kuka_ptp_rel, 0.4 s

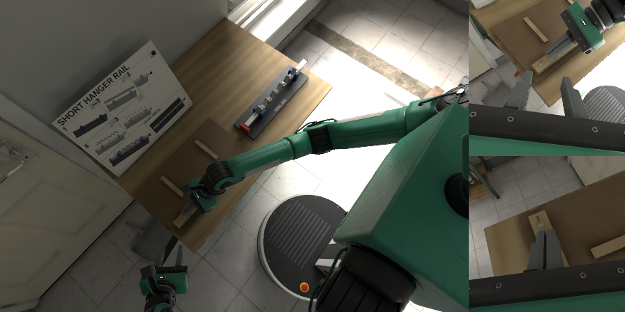R joints 36 -11 -62 75 -143 55 -13, 516 316 58, 18 70 -69, 97 -25 0, 1. L joints -21 46 32 122 -93 77 -40, 439 424 198, 49 -54 -68, -74 -67 0, 40. Torso joints 723. Base. Camera 297 324 1006, 22 -27 -94, -77 -63 0

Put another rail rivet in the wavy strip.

R: PTP_REL {A1 0.79, A2 0.10, A3 0.32, A4 1.92, A5 -0.05, A6 1.95, A7 1.26}
R: GRIP(0.1)
